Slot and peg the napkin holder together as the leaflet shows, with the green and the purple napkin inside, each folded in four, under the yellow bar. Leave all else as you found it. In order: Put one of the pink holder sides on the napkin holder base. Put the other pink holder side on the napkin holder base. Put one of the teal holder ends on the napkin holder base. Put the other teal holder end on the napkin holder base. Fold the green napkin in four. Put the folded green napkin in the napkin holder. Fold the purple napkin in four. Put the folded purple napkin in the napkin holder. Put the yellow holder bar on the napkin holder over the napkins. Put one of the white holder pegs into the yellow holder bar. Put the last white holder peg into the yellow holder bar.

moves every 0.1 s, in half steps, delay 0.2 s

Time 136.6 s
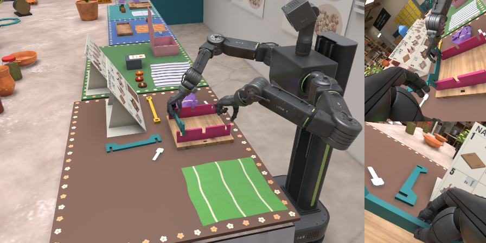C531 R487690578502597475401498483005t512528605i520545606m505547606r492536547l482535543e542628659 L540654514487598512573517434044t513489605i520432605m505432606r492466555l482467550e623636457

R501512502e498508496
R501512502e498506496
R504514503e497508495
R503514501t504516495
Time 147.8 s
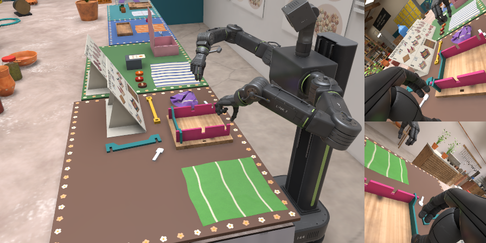C531 R518654607494598484464482409027t513520604i520558606m505559605r492533555l482533550e570626696 L539654514487598512573517434044t513489605i520432605m505432606r492466555l482467550e622636457

B500500467
B499500458
B499500449
R504498503 B499499442
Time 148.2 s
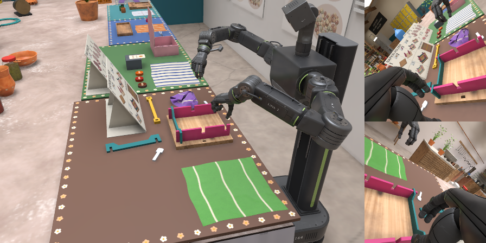C531 R520654617493598484456482412027t513520604i520558606m505559605r492533555l482533550e581626703 L534654523488598513568517429044t513489605i520432605m505432606r492466555l482467550e610636459

B500499436
B500500430
B499500425
B499499422
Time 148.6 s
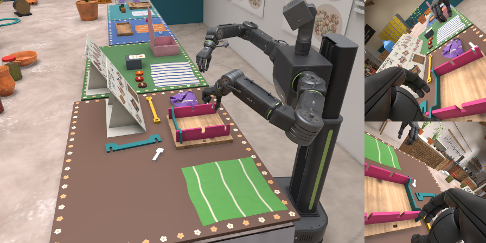C531 R528654639490598486441482421027t513520604i520558606m505559605r492533555l482533550e604626713 L525654544490598514554517418044t513489605i520432605m505432606r492466555l482467550e586636468

B499499419
B499500417
B499500417
B499500418
